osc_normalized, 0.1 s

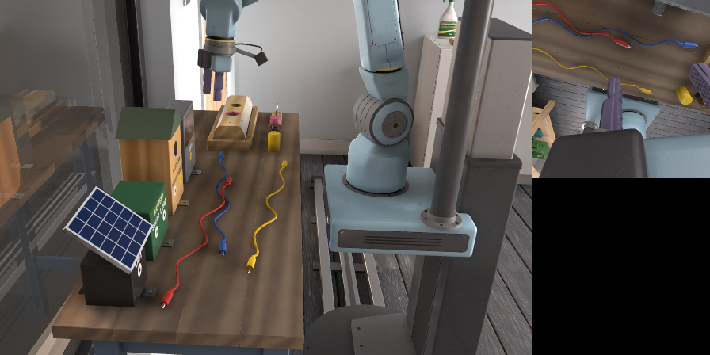R 444 111 213, 8 10 -99, 43 -90 -5, 66. Base. Camera 287 1250 553, 4 -90 -43, -100 -5 2

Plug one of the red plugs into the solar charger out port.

[-0.034, 0.157, -0.059, 0.015, -0.021, 0.085, -0.83, 0.000, 0.000, 0.000]
